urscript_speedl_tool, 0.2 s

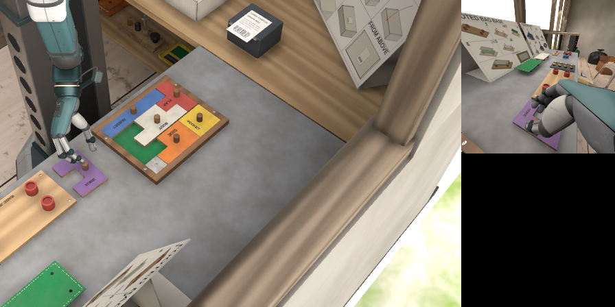R -262 1245 913, 51 79 -34, -58 3 -82, 27, tips 15 26 125, 24 67 125, 6 68 125. Base. Camera 1311, 6 80 60, 100 -7 0

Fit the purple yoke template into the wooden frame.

speedl(in_tool([-0.013, 0.016, 0.012, -0.01, 0.02, 0.02]), a=5)
rq_move(185)
set_thumb([0.000, 0.000, 0.000])
set_index([0.000, 0.000, 0.000])
set_middle([0.000, 0.000, 0.000])
set_base([0.000, 0.000, 0.00])
